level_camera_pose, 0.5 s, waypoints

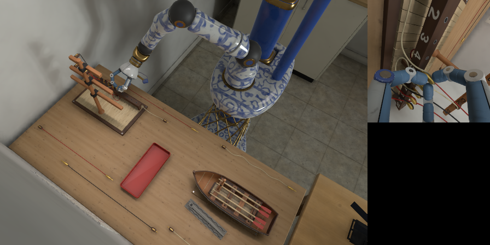R -268 1067 742, -57 61 -55, -43 -79 -44, 12, tips 0 -11 128, 13 7 132, -14 7 132. Base. Camera 1152, 5 88 47, 100 -6 0
R433767436443561445457421456012t500500500i500500500m500500500 B500500500

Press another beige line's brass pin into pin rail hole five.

R433760435455577454455437437016t500495504i502501501m500501501
